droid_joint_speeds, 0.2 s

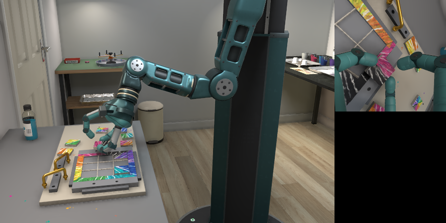R joints 64 8 101 33 -89 59, 328 -396 766, 22 -59 -77, -69 -66 30, 37, tips 0 -31 137, 18 11 134, -24 14 136. Torso joints 613. Base. Camera 1083 68 1150, -90 -29 -32, -30 95 -1

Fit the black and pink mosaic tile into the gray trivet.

[-0.18, 0.07, -0.12, 0.10, -0.26, -0.14, 0.85, 0.000, 0.000, 0.000, 0.000, 0.000, 0.000, 0.000, 0.000, 0.000, 0.000, 0.000, 0.000, 0.00]
